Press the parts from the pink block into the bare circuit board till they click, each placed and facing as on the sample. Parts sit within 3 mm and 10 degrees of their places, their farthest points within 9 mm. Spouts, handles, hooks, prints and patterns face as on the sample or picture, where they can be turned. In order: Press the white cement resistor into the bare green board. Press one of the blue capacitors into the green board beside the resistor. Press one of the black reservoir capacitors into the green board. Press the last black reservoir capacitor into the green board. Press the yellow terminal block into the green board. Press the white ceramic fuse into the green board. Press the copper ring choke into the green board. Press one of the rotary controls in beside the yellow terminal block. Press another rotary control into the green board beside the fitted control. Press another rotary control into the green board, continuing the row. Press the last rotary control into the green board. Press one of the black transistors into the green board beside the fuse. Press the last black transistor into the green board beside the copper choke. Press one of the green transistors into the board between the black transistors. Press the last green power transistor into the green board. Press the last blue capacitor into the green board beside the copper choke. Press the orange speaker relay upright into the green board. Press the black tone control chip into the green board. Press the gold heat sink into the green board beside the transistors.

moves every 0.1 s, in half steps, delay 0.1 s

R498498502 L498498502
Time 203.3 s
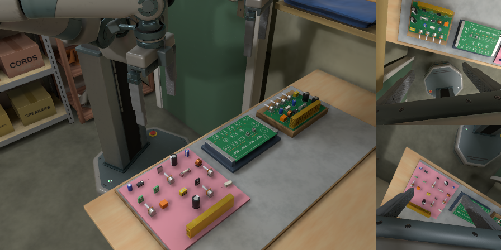C540 R478625419500600500546500589128e393553415 L551626503500600500454500411128e578572583

B495498500
B484492500
B469486500
B458481499
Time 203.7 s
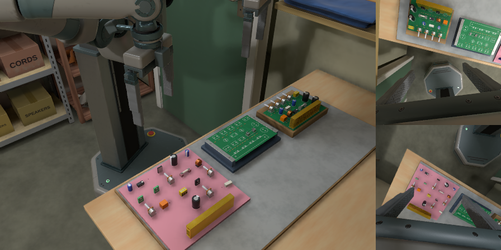C540 R474625420499600500546500589128e390554415 L548627503499600500454500411128e574572583

B454479499
B459480499
B470486499
B485493500
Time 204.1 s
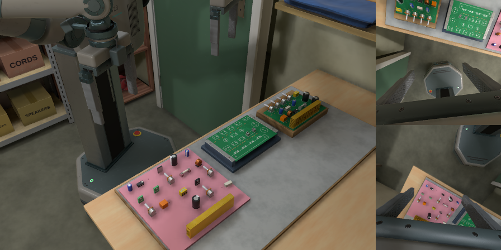C540 R449625420501600500547499588128e366554416 L523625504501600500453501412128e551572583

hold
hold
R500498504
hold
